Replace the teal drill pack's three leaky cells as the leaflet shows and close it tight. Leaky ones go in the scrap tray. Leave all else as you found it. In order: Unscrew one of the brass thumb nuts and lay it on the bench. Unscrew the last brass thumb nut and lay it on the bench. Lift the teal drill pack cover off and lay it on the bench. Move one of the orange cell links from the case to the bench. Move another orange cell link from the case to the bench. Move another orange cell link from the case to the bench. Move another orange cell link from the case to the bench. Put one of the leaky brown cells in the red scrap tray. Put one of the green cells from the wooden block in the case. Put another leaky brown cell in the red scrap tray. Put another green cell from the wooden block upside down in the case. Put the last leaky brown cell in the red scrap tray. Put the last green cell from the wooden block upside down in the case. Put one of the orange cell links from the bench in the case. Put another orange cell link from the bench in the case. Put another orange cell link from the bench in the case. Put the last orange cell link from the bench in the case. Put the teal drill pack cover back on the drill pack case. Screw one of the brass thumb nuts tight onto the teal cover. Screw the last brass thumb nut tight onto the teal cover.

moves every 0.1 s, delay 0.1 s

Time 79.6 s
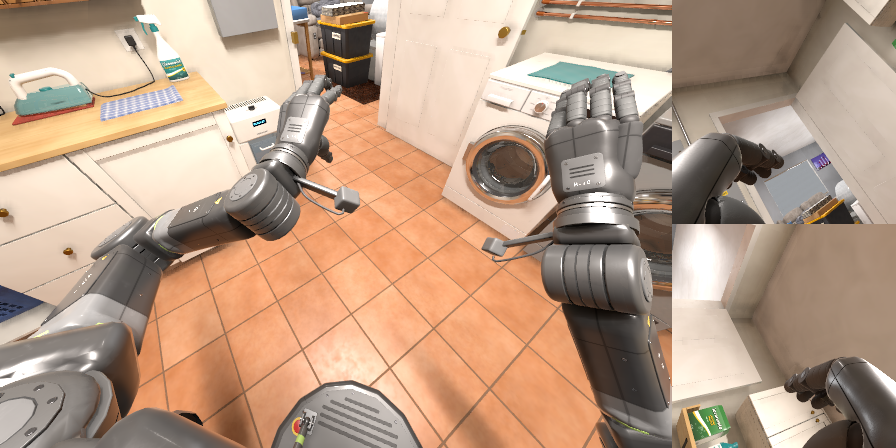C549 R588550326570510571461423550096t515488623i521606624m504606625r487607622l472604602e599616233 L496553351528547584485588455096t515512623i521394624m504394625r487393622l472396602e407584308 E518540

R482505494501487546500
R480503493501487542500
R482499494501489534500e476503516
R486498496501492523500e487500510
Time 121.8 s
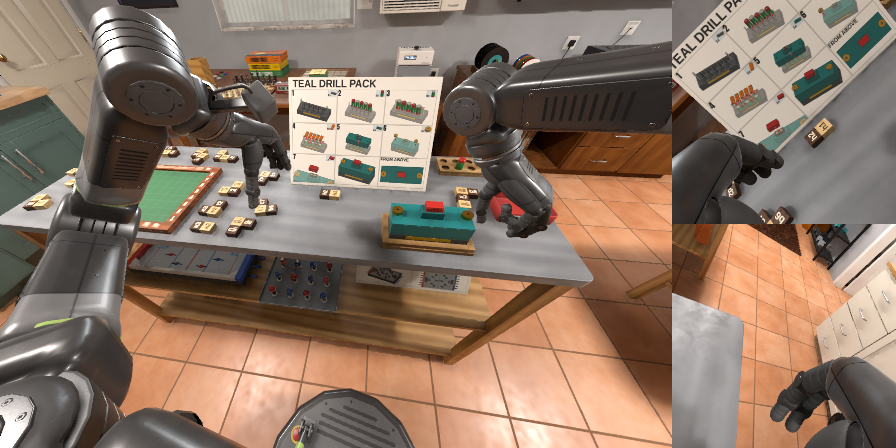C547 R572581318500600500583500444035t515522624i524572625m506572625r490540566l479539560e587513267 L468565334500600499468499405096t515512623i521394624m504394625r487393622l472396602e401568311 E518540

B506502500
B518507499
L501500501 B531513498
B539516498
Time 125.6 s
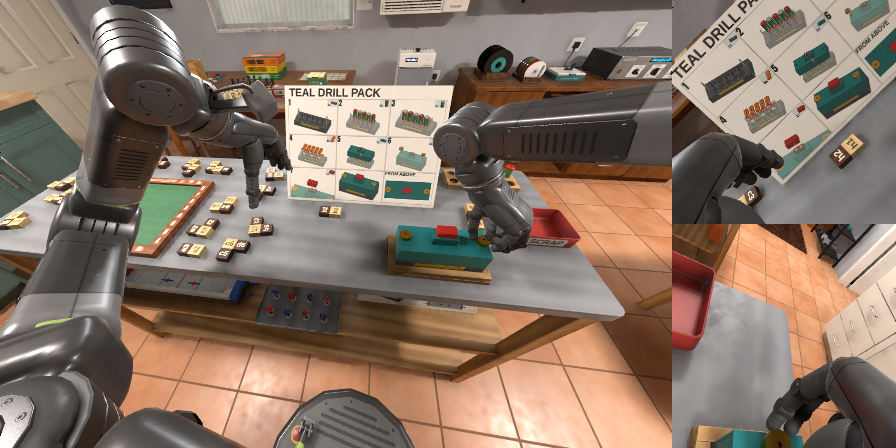C547 R571593318500600500583500444022t515529625i524563626m506568625r490540566l479539560e588518270 L468565334500600499468499405096t515512623i521394624m504394625r487393622l472396602e401568311 E518540

Rt501511497i499493498m500496499r500500499l500500499
Rt502522492i498488496m499491497r500500497l500500497
Rt503528489i497485495m499488496l501500497
Rr500500497
Ri497485495r500500497l501501497
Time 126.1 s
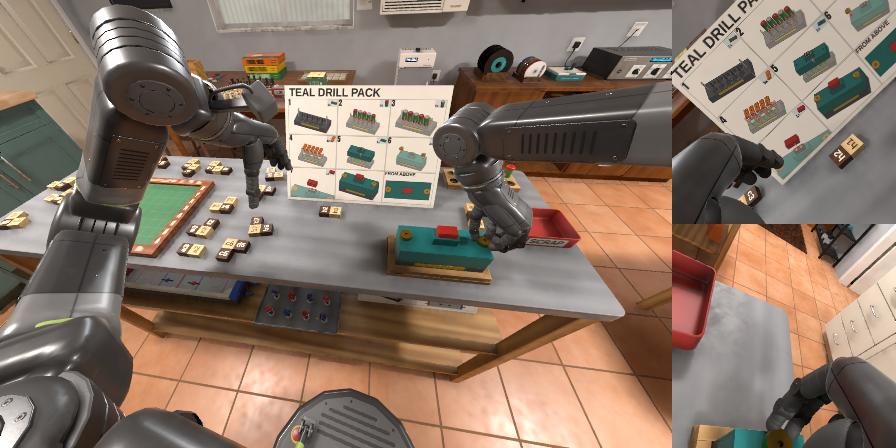C547 R571593318500600500583500444016t515532624i524561625m506563623r491540563l479539557e588518270 L468565334500600499468499405096t515512623i521394624m504394625r487393622l472396602e401568311 E518540

hold
Rr500500497l500500498
Rr499500497l500500498
R501500498500499500500
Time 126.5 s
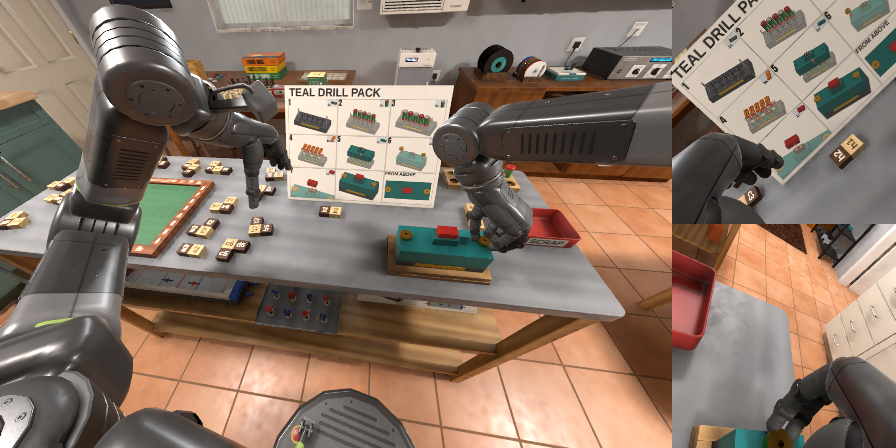C547 R571593318500600500583500444015t515532624i523561625m505563624r491540560l479540554e588518270 L468565334500600499468499405096t515512623i521394624m504394625r487393622l472396602e401568311 E518540

R501500498500497500500
R501500498500494500500r500501499l500501498
R501500498500490500500
R501500498500486500500
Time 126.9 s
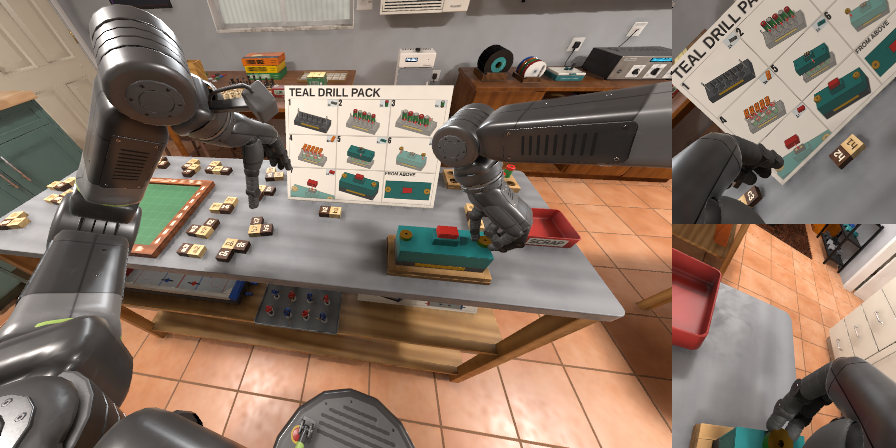C547 R571593318500600500586500448015t515532624i523561625m505563624r490540558l479541552e588518270 L468565334500600499468499405096t515512623i521394624m504394625r487393622l472396602e401568311 E518540

R502500498500482500500t502525490i498484494r500501499l500501499e504494494
R502500498500479500500
R502500498500475500500
R502500498500470500500r500502499
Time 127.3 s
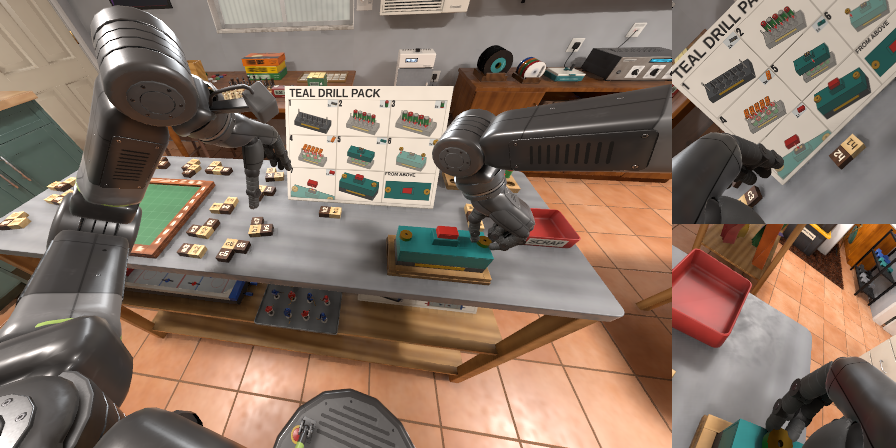C547 R571593318500600500595500470015t516532624i524561625m505563623r490541557l478542551e590516268 L468565334500600499468499405096t515512623i521394624m504394625r487393622l472396602e402568311 E518540

R502500498500465500500
R502500498500460500500e518494482
R502500499500453500500
R501500499500446500500t499525490e532497469
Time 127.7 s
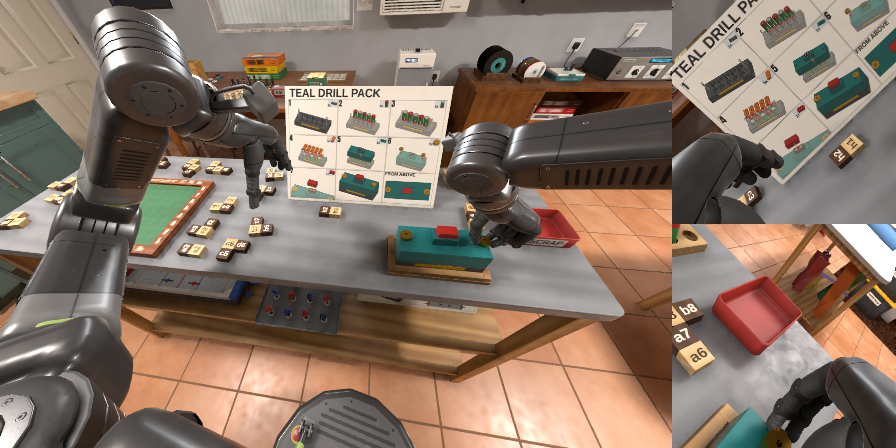C547 R571593318500600500597500522016t519531624i523563626m505561623r490543556l478542551e597513261 L468565334500600499468499405096t515512623i521394624m504394625r487393622l472396602e402568311 E518540

R501500500500441500500t496526490i498481493m501496498
R500500500500439501500t494526490i499481493e542508459
R499501502500438501500t499526490i499480493m500497499
R496501502500438502500e545531459
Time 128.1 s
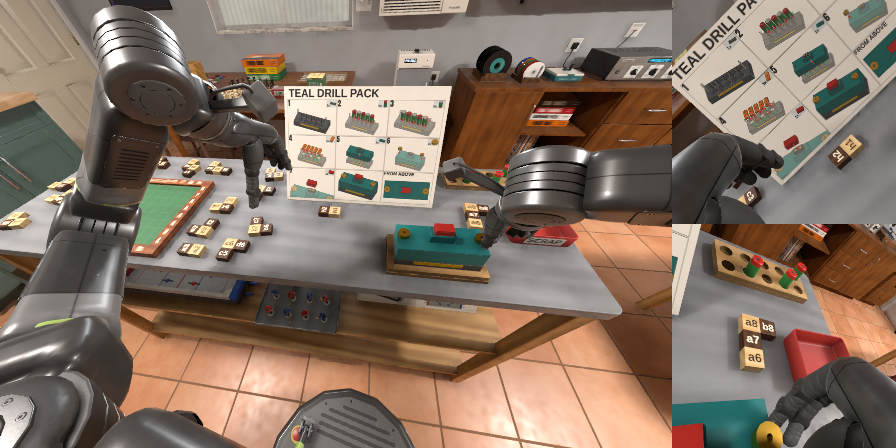C547 R572593318501600499564500576005t511541621i523565626m506557621r490543556l478542551e607515251 L468565335500600500468500405096t515512623i521394624m504394625r487393622l472396602e401568312 E518540

R491500501501442502500t507513495i499480494m500496499
R487499499501446502500
R484498498501456502500m500495499
R495497498500502499500t502508497i500484494m499494498 B500500500
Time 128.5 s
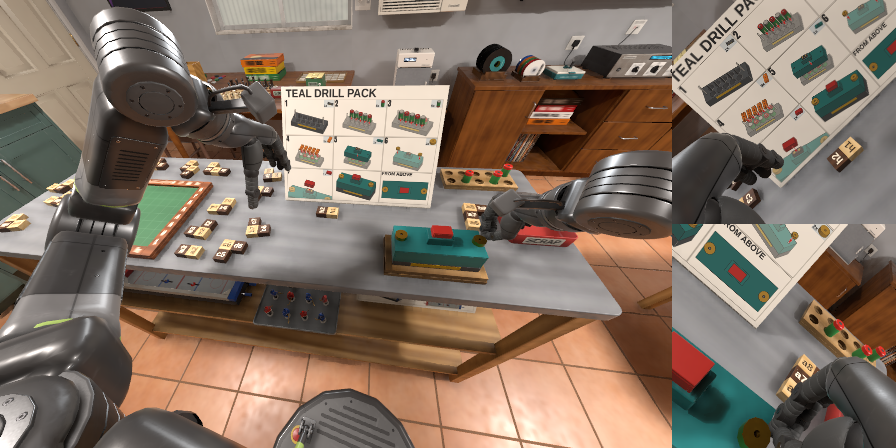C547 R574594319502600500501500600000t516552618i521557625m506557622r490543556l478542551e620525236 L467565334499600499468499405096t515512623i521394624m504394625r487393622l472396602e399568311 E518540

Rt502509496m499494498
R498499498500516499500t502510496i498485495m500494498
Rt502510495
R500500497i496484494m500493497
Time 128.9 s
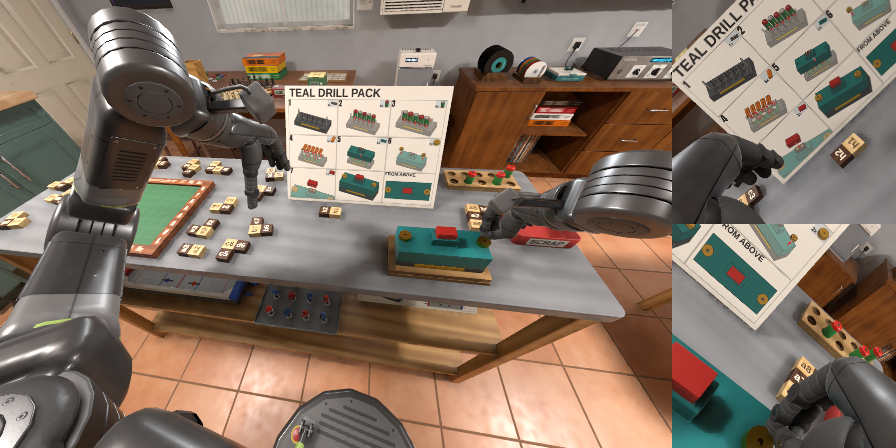C547 R575593319503600500511500599000t516552618i524555626m506555622r490543556l478542551e622525236 L468565334500600499468499405096t515512623i521394624m504394625r487393622l472396602e401568310 E518540

R501499498500500500500t502511495 B500500500
hold
Ri496483493m500493497
hold
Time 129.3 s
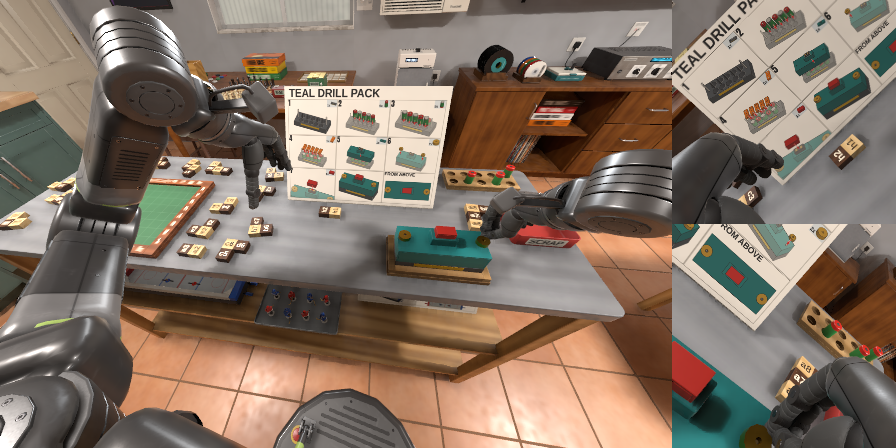C547 R575593319502600500511500599000t516552619i524555626m506554622r490543556l478542551e622525236 L468565334500600499468499405096t515512623i521394624m504394625r487393622l472396602e401568311 E518540

Rt502512494
R500499499
Ri496483493m499493496
hold
hold
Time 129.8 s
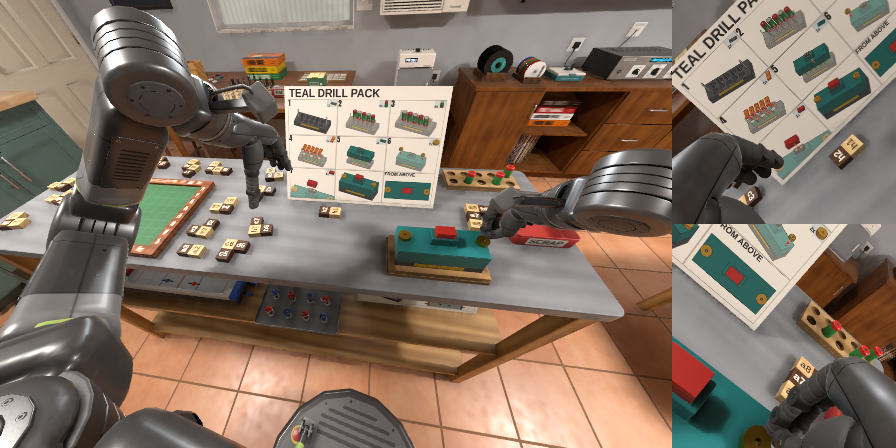C547 R575593319502600500511500599000t516552619i525554626m505554623r490543556l478542551e622525236 L468565334500600499468499405096t515512623i521394624m504394625r487393622l472396602e401568311 E518540

Rm500493497
R500499497t501507496i496489495m500497498r499500501l500500501
R499500495t500490502i499502498m501507501r500497503l500499503
Rt499473505i500514500m501516503r500498505l501498507
Rt499470506i501516500m501517503r500498508l500498504
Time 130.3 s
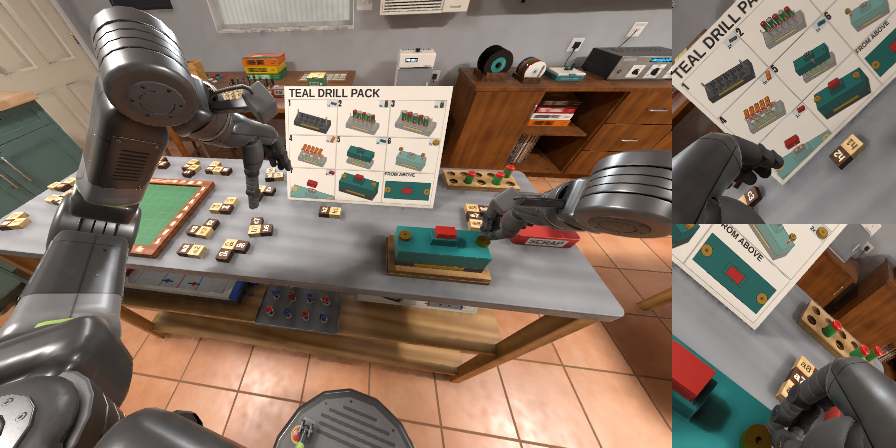C547 R575593319502600500511500599000t516550619i524557625m505557623r490541558l478541553e622525236 L468565334500600499468499405096t515512623i521394624m504394625r487393622l472396602e401568311 E518540

Rt500473504i500515500
Ri499511500r500500504l500500502
Rt500497500i499507500r500500502
Ri499502500
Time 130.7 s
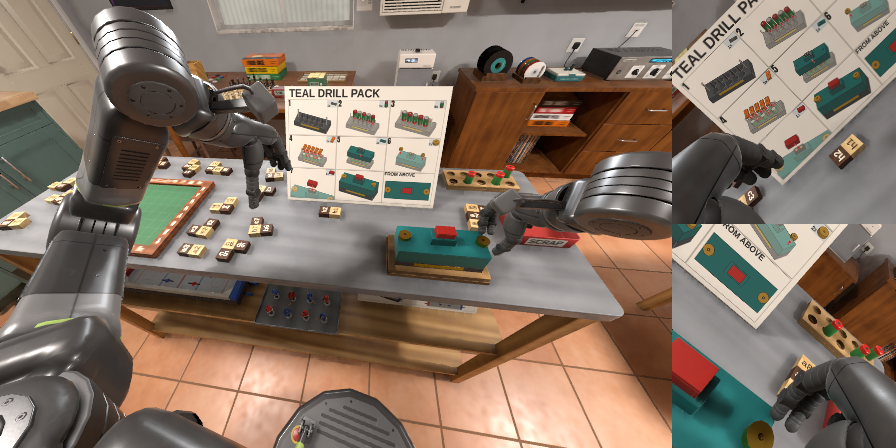C547 R575593318502600500511500599038t515520624i524574625m506572626r490540565l478539557e622525236 L468565334500600499468499405096t515512623i521394624m504394625r487393622l472396602e401568311 E518540

Rl501500502
Ri500499500
Ri500498500
hold
R500498498
Ri501498500
R500497499
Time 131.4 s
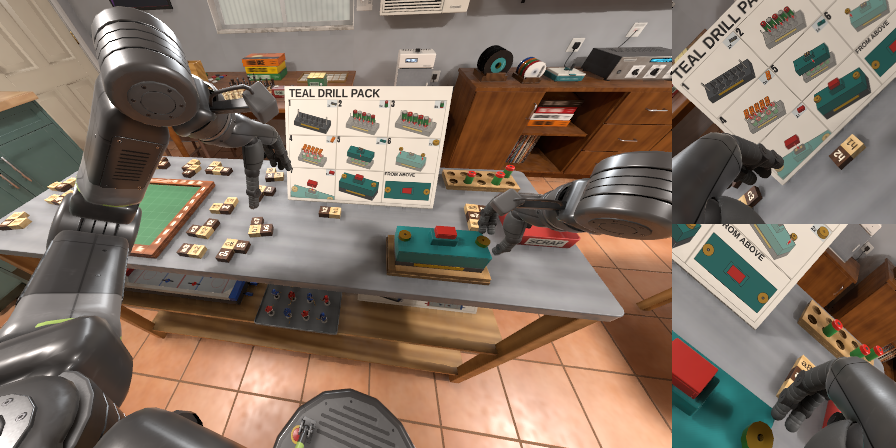C547 R575593318502600500511500599037t515521624i523573625m506572626r490540566l479540559e622525236 L468565334500600499468499405096t515512623i521394624m504394625r487393622l472396602e401568311 E518540

R500496499
R500491500
R500485499i500501500
R500479499 L500499499
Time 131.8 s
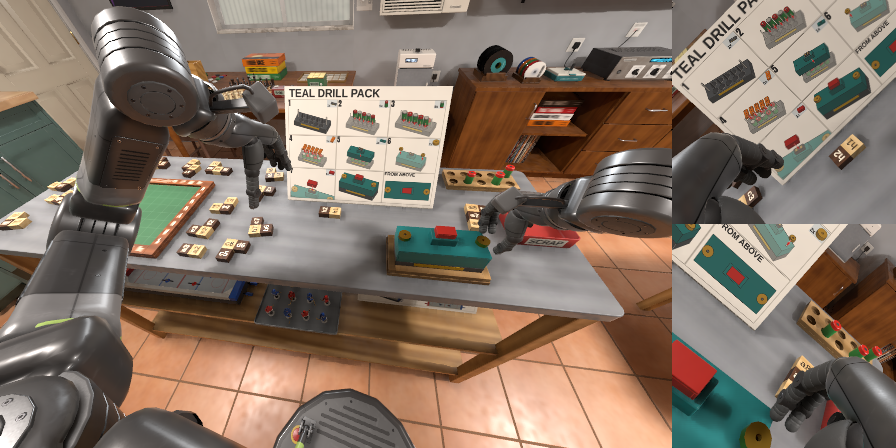C547 R575591318503600500510500599036t515521624i524572625m506572626r490540566l479540559e622524235 L468565334500600499468499405096t515512623i521394624m504394625r487393622l472396602e401568311 E518540

R499475499
R499477499500504501500
R500483499500510501500e492487502
R500489499500519501500
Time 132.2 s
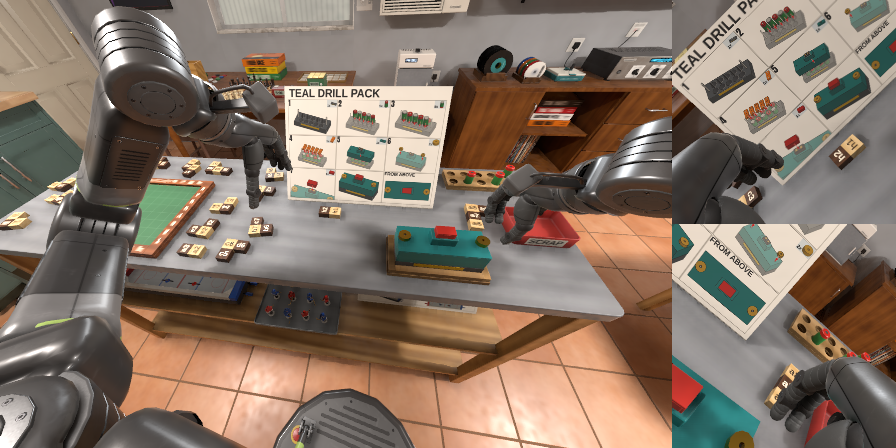C547 R575583318502600500513500599037t515521624i524573625m506572626r490540566l479540559e621521234 L468565334500600499468499405096t515512623i521394624m504394625r487393622l472396602e401568311 E518540

R499490499500526500500
R497491498500531500500
R495492498500534500500
R493496497500536501500e473480524
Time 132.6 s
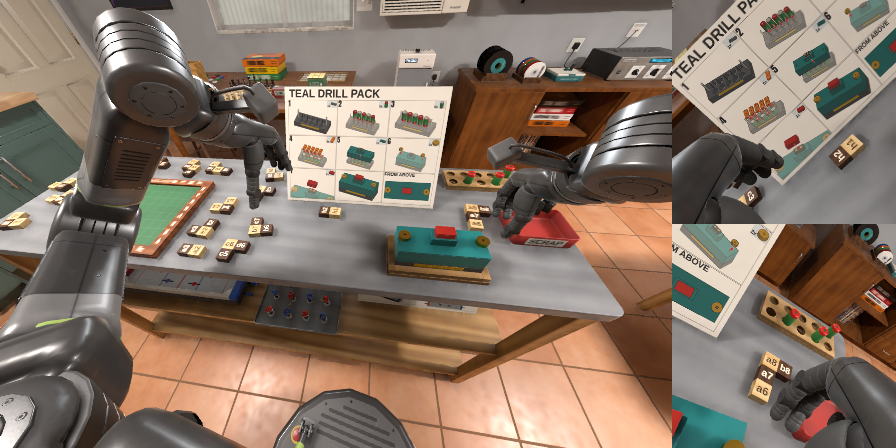C547 R574580318501600499541500591037t515521624i524573625m506572626r490540566l479540559e616516238 L468565334500600499468499405096t515512623i521394624m504394625r487393622l472396602e401568311 E518540

R493501497501536501500e471482525
R495505497501532500500
R497507497500528500500
R498506498500521500500
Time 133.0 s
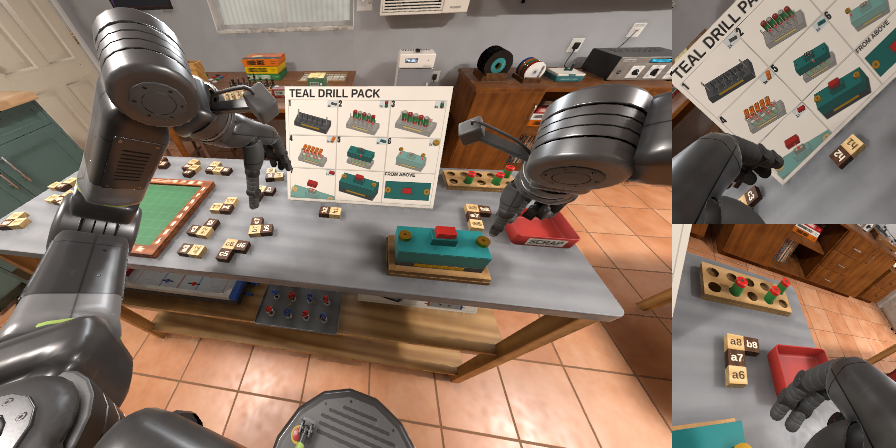C547 R572580317500600500576500564037t515521624i524573625m506572626r490540566l479540559e607510246 L468565334500600499468499405096t515512623i521394624m504394625r487393622l472396602e401568311 E518540

R498505498500515500500
R499503498500509500500
hold
hold
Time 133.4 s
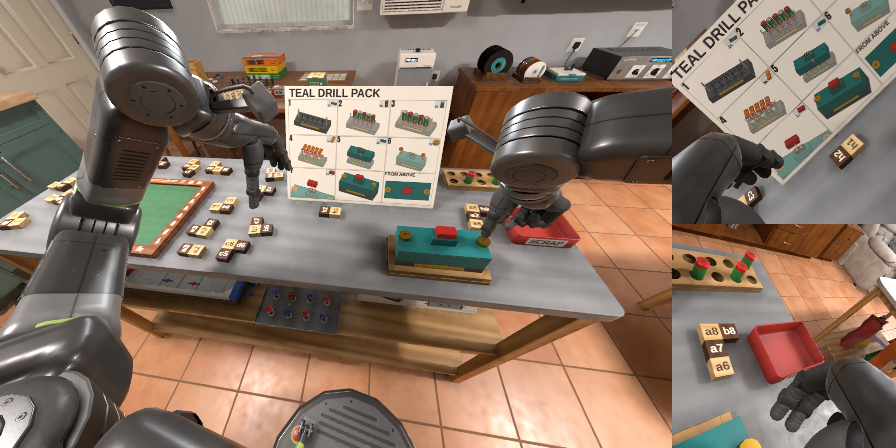C547 R571582317500600500589500546037t515521624i524573625m506572626r490540566l479540559e602509252 L468565334500600499468499405096t515512623i521394624m504394625r487393622l472396602e401568311 E518540

hold
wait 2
R499499499
hold
hold
